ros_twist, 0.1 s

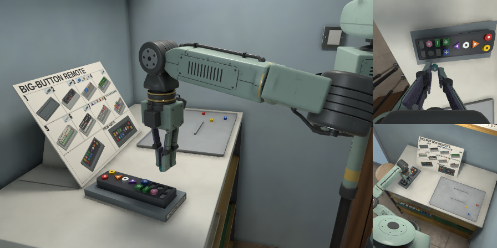R 644 234 94, -1 -1 -100, 94 -34 -1, 14. Camera 444 845 419, 22 -92 -34, -97 -23 0

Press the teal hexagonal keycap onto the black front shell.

twist: {linear: {x: -0.010, y: 0.051, z: -0.068}, angular: {x: 0.07, y: 0.03, z: 0.16}}
gripper: {position: 0.008}
